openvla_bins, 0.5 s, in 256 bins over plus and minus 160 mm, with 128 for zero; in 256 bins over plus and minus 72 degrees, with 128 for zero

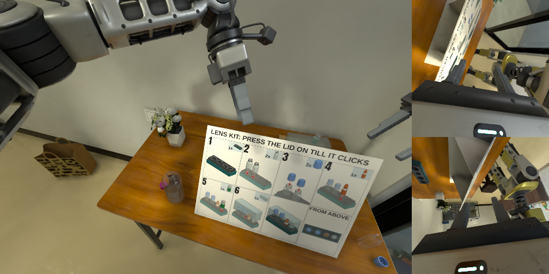R 374 13 338, -69 63 37, 25 68 -69, 50. L 79 -45 341, 30 93 22, -7 26 -96, 63. Base. Camera 568, 0 -71 -70

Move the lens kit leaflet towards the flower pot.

128 128 128 128 128 128 116 128 128 128 128 128 128 147 147 127 122
